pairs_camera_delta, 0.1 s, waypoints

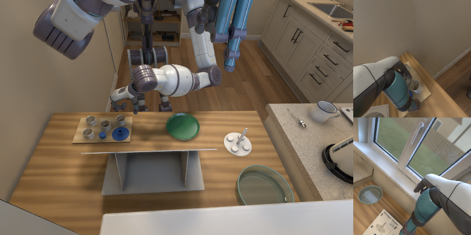R 71 -143 339, -6 65 76, 28 74 -61, 83, tips 21 -14 152, 22 125 154, 9 55 93. L -250 -36 880, -6 65 76, 99 10 -1, 47, tips 21 -12 153, 22 -104 154, 9 -54 93. Base. Camera 761, 6 -65 -76

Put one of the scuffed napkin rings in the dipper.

R: position x=+0 y=+0 z=+0 rotation rx=-0.1 ry=+0.0 rz=+0.0 grip=+1 thumb thumb_x=+0 thumb_y=+0 thumb_z=+0 index index_x=+0 index_y=+4 index_z=-2 middle middle_x=+0 middle_y=+0 middle_z=-1 | L: position x=-32 y=+9 z=+5 rotation rx=-0.6 ry=+0.2 rz=+0.0 grip=-1 thumb thumb_x=+1 thumb_y=+0 thumb_z=+0 index index_x=+0 index_y=+0 index_z=+0 middle middle_x=+0 middle_y=+1 middle_z=-1 | base forward=+0 left=+0 turn_left=+0.0
